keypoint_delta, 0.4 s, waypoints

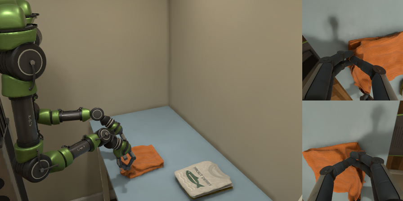R -142 836 1102, 21 98 8, -90 22 -37, 0, tips 0 -1 140, 12 2 143, -12 4 144. L -209 836 1286, 17 99 -2, 98 -17 -7, 0, tips 0 2 140, 12 -8 145, -12 -6 144. Base. Camera 1693, -1 39 92, 100 3 0

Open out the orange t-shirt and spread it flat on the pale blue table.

R507488502496501499496500499t500514491i500489494m500485492 L505487503499501499499501499t500485491i500516492m500515493 B500500500
